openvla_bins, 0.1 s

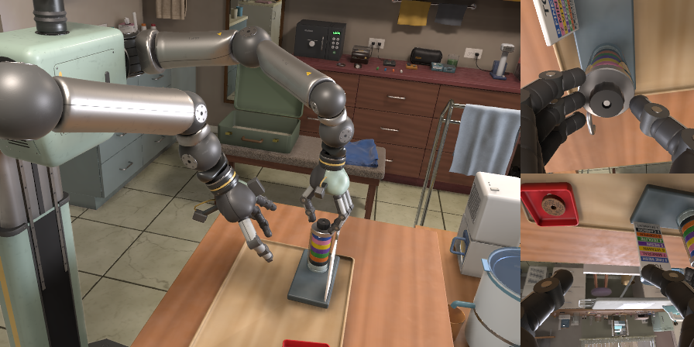R 12 136 932, 52 77 37, 1 -44 90, 62, tips 0 -41 145, 23 103 129, 0 39 147, -23 102 129. L 155 113 1132, -6 89 44, -88 -25 39, 40, tips 0 30 145, 23 -28 146, 0 -28 146, -23 -27 146. Base. Camera 760, 6 -90 -44

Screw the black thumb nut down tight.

128 128 128 128 128 128 127 128 128 128 128 128 128 128 128 128 128 128 128 128 128 129 130 94 111 80 128 128 128 128 128 128 128 128 128 128 128 128 128 128 128
